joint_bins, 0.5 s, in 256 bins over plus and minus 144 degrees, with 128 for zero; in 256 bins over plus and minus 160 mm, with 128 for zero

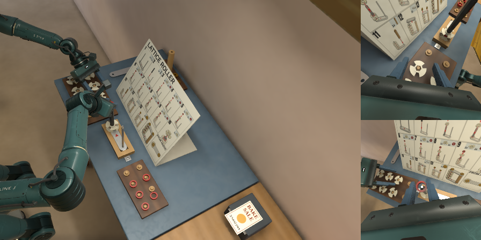R joints 111 31 -108 103 -111 47 56, 567 -33 188, 61 35 -71, 50 -87 0, 27. L joints 90 46 -104 83 -55 40 -48, 583 143 72, 28 -65 -71, -92 -40 0, 63. Torso joints 319. Base. Camera 310 -730 1131, 39 45 -81, 85 -50 13

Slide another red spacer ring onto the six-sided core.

127 127 126 128 125 126 131 0 125 127 128 127 128 126 127 145 127 128 128 128
